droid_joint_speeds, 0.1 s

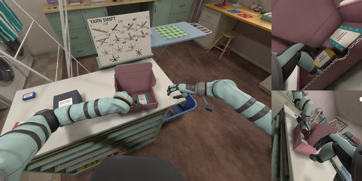R joints 29 60 -32 106 124 -49 -43, 451 -160 99, 15 45 -88, 28 84 47, 24, tips 13 21 104, 18 57 105, 4 58 105. L joints 45 32 -60 114 51 -120 125, 448 85 18, 7 1 -100, -97 -21 -7, 62, tips 12 -2 105, 18 -76 106, 3 -77 106. Torso joints 289. Base. Camera 113 4 551, 62 4 -78, 6 -100 -1

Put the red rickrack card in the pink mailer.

[0.00, 0.00, 0.00, 0.00, 0.00, 0.00, 0.00, 0.70, 0.000, 0.000, 0.000, 0.000, 0.000, 0.000, 0.000, 0.000, 0.000, 0.00, 0.00, 0.04, 0.04, 0.06, -0.07, 0.01, 0.23, 0.000, 0.000, 0.000, 0.000, 0.000, 0.000, 0.000, 0.000, 0.000, 0.000, 0.000, 0.000, 0.00]
